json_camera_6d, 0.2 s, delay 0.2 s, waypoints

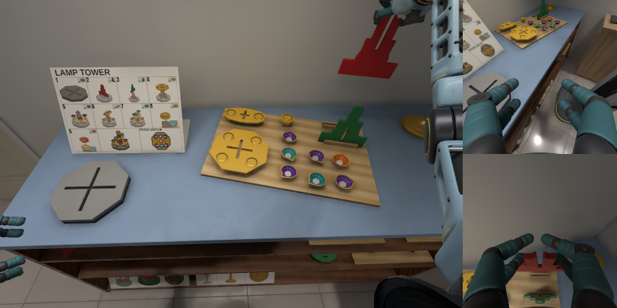R 434 -377 598, 17 -23 96, 98 15 -13, 10, tips 19 -16 128, 19 10 126, -19 31 131, -19 -32 131. L -395 168 404, 70 6 71, 51 65 -56, 64, tips 19 40 131, 19 -40 131, -19 -40 131, -19 40 131. Base. Head -15 49. Camera 1435, 0 -65 -76
{"right": {"position": [0.434, -0.377, 0.598], "rotation": [0.117, -0.960, -0.253, 0.979, 0.154, -0.133], "gripper": 0.010, "thumb": [0.019, -0.016, 0.128], "index": [0.019, 0.010, 0.126], "middle": [-0.019, 0.031, 0.131], "ring": [-0.019, -0.032, 0.131]}, "left": {"position": [-0.395, 0.168, 0.404], "rotation": [0.495, -0.755, -0.429, 0.511, 0.653, -0.560], "gripper": 0.064, "thumb": [0.019, 0.040, 0.131], "index": [0.019, -0.040, 0.131], "middle": [-0.019, -0.040, 0.131], "ring": [-0.019, 0.040, 0.131]}, "base": [0.000, 0.000, 0.000], "head": [-0.270, 0.860]}

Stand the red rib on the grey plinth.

{"right": {"position": [0.435, -0.401, 0.527], "rotation": [0.117, -0.960, -0.256, 0.979, 0.155, -0.134], "gripper": 0.010, "thumb": [0.019, -0.017, 0.127], "index": [0.019, 0.009, 0.125], "middle": [-0.019, 0.009, 0.125], "ring": [-0.019, -0.009, 0.125]}, "left": {"position": [-0.396, 0.169, 0.403], "rotation": [0.488, -0.753, -0.440, 0.506, 0.656, -0.560], "gripper": 0.063, "thumb": [0.019, 0.041, 0.131], "index": [0.019, -0.040, 0.131], "middle": [-0.019, -0.040, 0.131], "ring": [-0.019, 0.040, 0.131]}, "base": [0.000, 0.000, 0.000], "head": [-0.270, 0.860]}
